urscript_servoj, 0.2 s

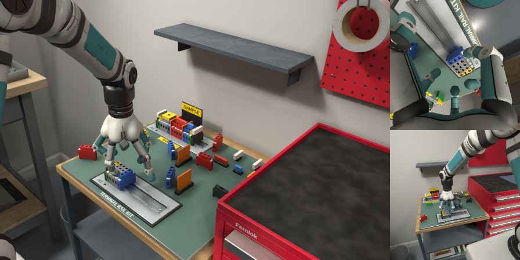R joints -23 21 110 0 50 -64, 516 191 92, -1 0 -100, 7 100 0, 88, tips 0 -103 137, 38 -12 147, 16 22 108, -16 22 108, -39 -13 146. Torso joints 594. Base. Camera 4 -411 650, 70 51 -50, 61 -80 3
servoj([-0.3940, 0.3618, 1.9164, 0.0047, 0.8669, -1.1136])
rq_move(112)
set_thumb([0.000, -0.103, 0.137])
set_index([0.038, -0.012, 0.147])
set_middle([0.016, 0.022, 0.108])
set_ring([-0.016, 0.022, 0.108])
set_little([-0.039, -0.013, 0.146])
set_torso([0.594])
set_base([0.000, 0.000, 0.0000])

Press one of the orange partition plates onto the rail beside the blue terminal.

servoj([-0.3576, 0.4149, 1.8119, 0.0045, 0.9188, -1.1492])
rq_move(101)
set_thumb([0.000, -0.115, 0.132])
set_index([0.041, -0.014, 0.147])
set_little([-0.040, -0.013, 0.146])
